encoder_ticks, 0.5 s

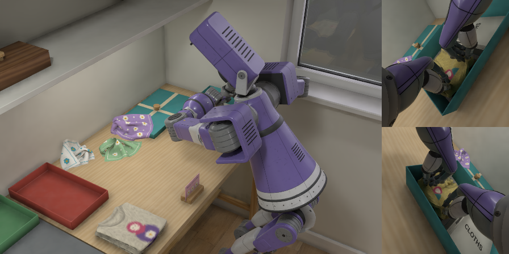R joints 10 66 7 116 68 -64 -8, 392 -357 61, -15 -8 -99, 87 46 -17, 0, tips 15 53 121, 22 63 125, 4 53 123, -12 56 121. L joints 92 -16 -91 76 40 -80 70, 400 -253 61, -16 7 -98, -89 41 17, 0, tips 17 -44 124, 23 -57 125, 5 -54 126, -13 -50 122. Torso joints 424. Base. Camera -514 1322 1281, 45 -70 -55, -85 -53 0
2159,2802,2130,3366,2827,1325,1957,0,15,53,121,22,63,125,4,53,123,-12,56,121,3090,1866,1013,2917,2502,1136,2843,0,17,-44,124,23,-57,125,5,-54,126,-13,-50,122,424,0,0,2048

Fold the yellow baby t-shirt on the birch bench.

2185,2803,2109,3360,2826,1321,1962,25,15,28,124,21,66,126,4,65,125,-12,66,121,3092,1860,1017,2901,2506,1142,2833,23,15,-29,125,21,-65,126,4,-66,126,-13,-65,122,424,0,0,2048
